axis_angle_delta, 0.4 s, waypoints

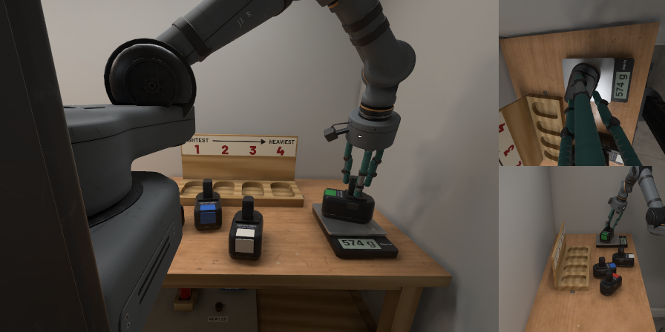R 429 -479 143, 33 -12 -93, -74 -65 -18, 46. Base. Camera -136 -176 363, 95 -2 -30, -2 -100 2

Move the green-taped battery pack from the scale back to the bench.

position: -0.1 0.0 0.0; rotation: 0.62 -0.78 0.04 0.2; gripper: 6.3
base: 0.0 0.0 0.0
